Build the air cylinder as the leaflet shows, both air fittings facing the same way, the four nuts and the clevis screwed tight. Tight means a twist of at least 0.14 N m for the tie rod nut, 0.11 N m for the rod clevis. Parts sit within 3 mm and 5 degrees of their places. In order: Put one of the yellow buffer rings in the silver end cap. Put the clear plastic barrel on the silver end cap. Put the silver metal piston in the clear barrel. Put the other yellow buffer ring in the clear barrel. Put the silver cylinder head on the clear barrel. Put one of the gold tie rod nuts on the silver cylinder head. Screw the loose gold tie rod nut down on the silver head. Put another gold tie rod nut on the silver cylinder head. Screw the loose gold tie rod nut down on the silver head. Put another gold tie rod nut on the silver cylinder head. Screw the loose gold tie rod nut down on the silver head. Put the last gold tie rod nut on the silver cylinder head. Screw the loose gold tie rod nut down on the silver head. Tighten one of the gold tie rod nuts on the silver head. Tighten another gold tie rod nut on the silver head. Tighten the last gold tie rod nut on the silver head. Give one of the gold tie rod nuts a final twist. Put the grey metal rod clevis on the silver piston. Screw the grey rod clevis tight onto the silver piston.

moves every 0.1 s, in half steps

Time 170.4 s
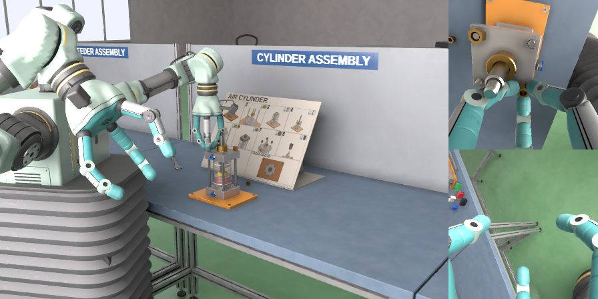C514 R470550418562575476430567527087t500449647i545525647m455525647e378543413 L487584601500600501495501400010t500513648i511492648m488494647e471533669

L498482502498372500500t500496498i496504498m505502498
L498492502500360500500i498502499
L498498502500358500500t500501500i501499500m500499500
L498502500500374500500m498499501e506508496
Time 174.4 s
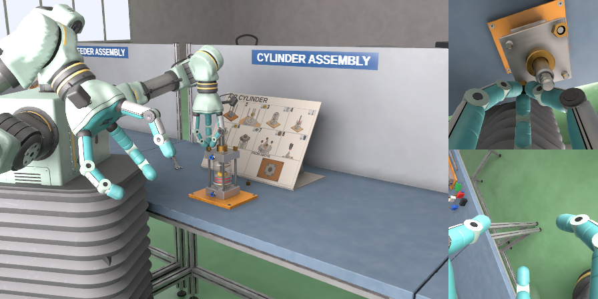C514 R470550418562575476430567527087t500449647i545525647m455525647e378543413 L487583601500600500586500449006t500511647i509495646m491494646e472536668

L498518502500614500500
L498514502500636500500
L498512502500642500500t500499500
L500504502500636500500i498502499e494482500
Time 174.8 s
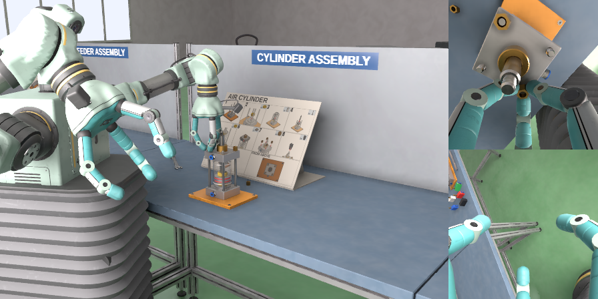C514 R470550418562575476431567527087t500449647i545525647m455525647e378543413 L487585601500600500534500406010t500513647i512493648m489494647e472535669

L498494502500596500500t500497499
L498488502500540500500i497503499m503501499
L498482502498466500500i498504498
L500478502498408500500t500496498i497504498m504501499
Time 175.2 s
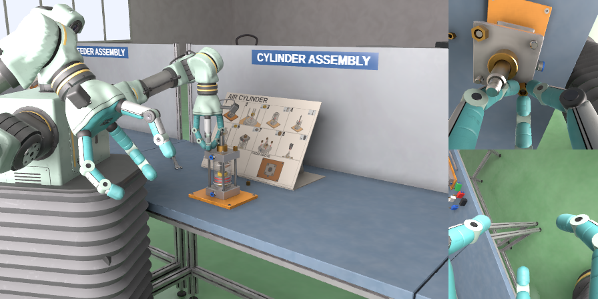C514 R470550418562575476430567527087t500449647i545525647m455525647e378543413 L487584601500600500500500400010t500513648i511493648m488494647e471533669

L500482502500372500500i496504498
L498492502500360500500
L498498500500358500500t500501500i500499500m500500499
L498502500500374500500m499500500
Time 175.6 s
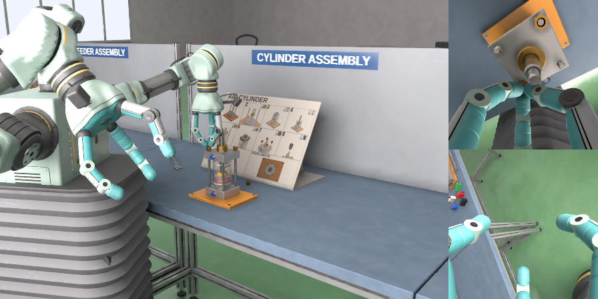C514 R470550418562575476431567527087t500449647i545525647m455525647e378543413 L487582601500600500580500439003t500510646i508496646m492495646e472535669

L498512502500456500500i502498501
L498520502500548500500t500501501
L498518502500614500500
L498518502500638500500
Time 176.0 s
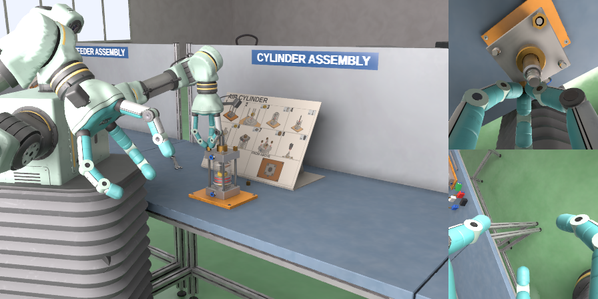C514 R470549418562574476431567527087t500449647i545525647m455525647e378543413 L487583601500600500570500429005t500511647i508495645m491496646e472535669

L498516500500644500500
L498516502500636502500i503499503m500498501
L498510502500596502500
L498504502500542502500
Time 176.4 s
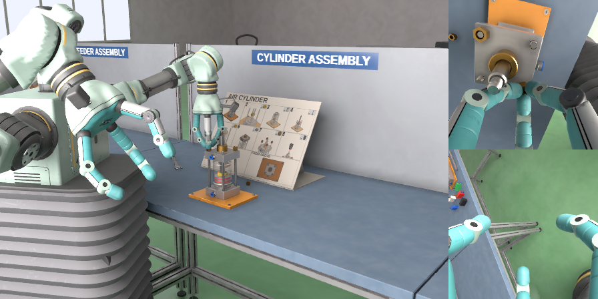C514 R470550418562575476431567527087t500449647i545525647m455525647e378543413 L487583601501600500496500400006t500512647i508494645m490495647e471533669

L498496502500470502500i504500504e500494498
L498490502500410500500i505500503
L498492502500374500500i505499503
L498494502500362500500i501500500
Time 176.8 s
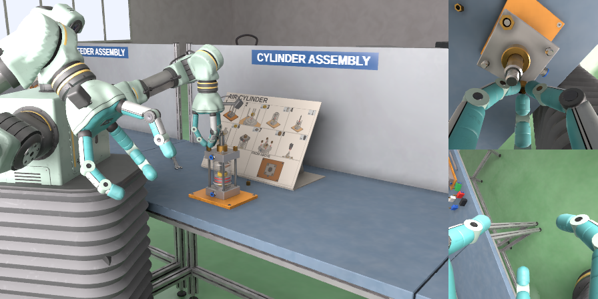C514 R471550418562575476430567527087t500449647i545525647m455525647e378543413 L487582601500600500547500412008t500512647i512494648m490494647e471533668

L496498502500360500500i498500499m500501500
L498500502500374500500
L498512502500454500500i498500499
L498520502500546500500
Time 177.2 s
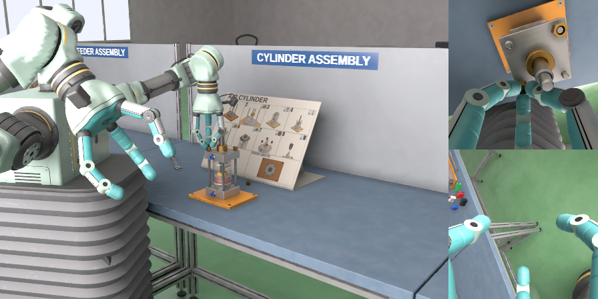C514 R470550418562575476431567527087t500449647i545525647m455525647e378543413 L487583601500600500586500449007t500512647i510494647m490494647e472536668

L498520502500614500500
L498514502500638500500m501500499
L498508502500644500500t500498499i498502499
L498498502498634500500
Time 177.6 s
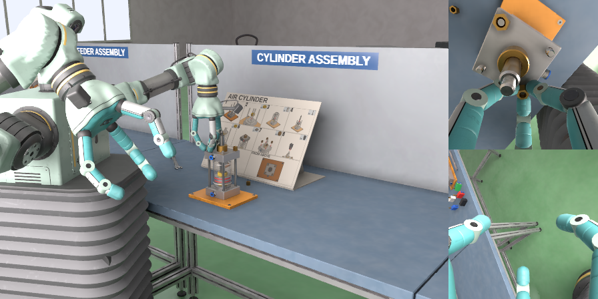C514 R471550418562575476430567527087t500449647i545525647m455525647e378543413 L487586601500600501522501403010t500513647i511492648m488494647e472535669

L498494502498594500500t500497498i497503498
L498488502500540500500m503501499
L500480502500466500500i497505498m504501499
L500476500500408500500t500496498m504501498e500492496
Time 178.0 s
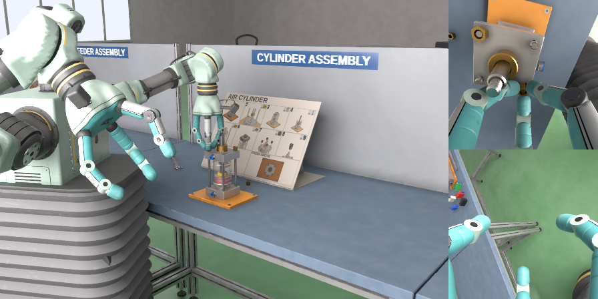C514 R471550418562575476430567527087t500449647i545525647m455525647e378543413 L487584601500600500508500400009t500512647i511494647m489493647e471533669

L498482500500372500500m505502498
L498492502500368500500t500499500
L498498502500406500500t500501501i501499500m499500500
Lm498499501
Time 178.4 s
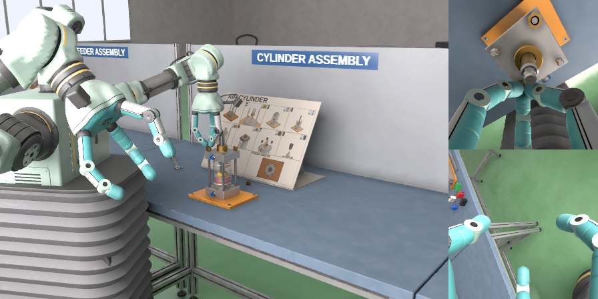C514 R470550418562575476431567527087t500449647i545525647m455525647e378543413 L487582601500600500569500428003t500511646i509496646m492495646e471534669

Li501498501
hold
hold
L498498502500452498500
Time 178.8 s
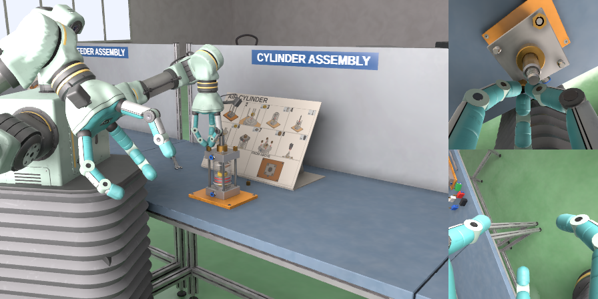C514 R470550418562575476431567527087t500449647i545525647m455525647e378543413 L487582601500600500572500431006t500511646i510494647m491494646e472534669

L498500502500418498500
L498512502500464500500
L498522502500550500500
L498520502500614500500
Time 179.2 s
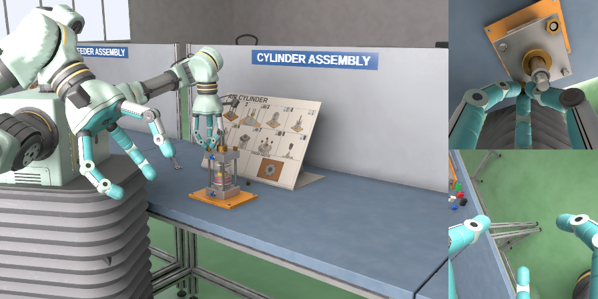C514 R470550418562575476431567527087t500449647i545525647m455525647e378543413 L487584601500600500582500443006t500511646i510494647m490494646e472536669

L498514502500638500500i500501500
L498512502500644502500
L500504502500636502500
L498494502500594500500i498503498m502501499
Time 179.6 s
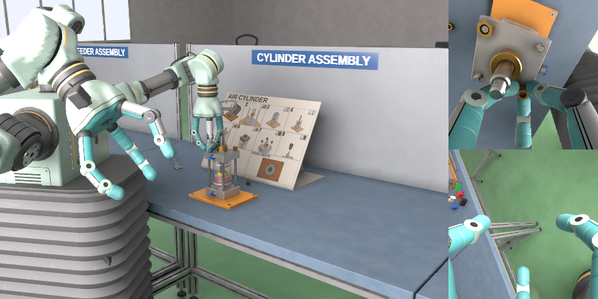C514 R471550418562575476430567527087t500449647i545525647m455525647e378543413 L487586601500600500504500400010t500513647i511492648m488494647e471534669

L498488502500540500500t500498499i497503498
L498482502500466498500t500497499i498505498m503501499
L500476502500408500500m504502499
L498482500500372500500e502498500
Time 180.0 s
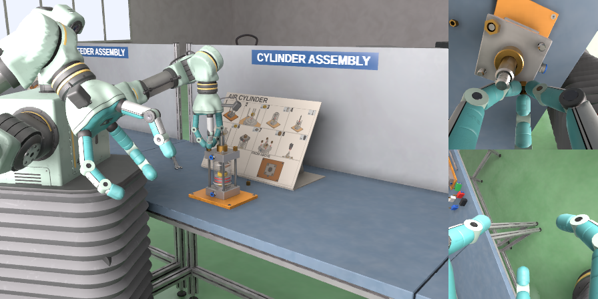C514 R471550418562575476430567527087t500449647i545525647m455525647e378543413 L487583601500600500527500404006t500511647i510496646m490495647e471533669

L498492502500362500500t500498499e504504498
L498498502500360500500t500501500i500499501m500499500
L498502502500374500500t500501500m499499500
L498512502500454500500i501498501
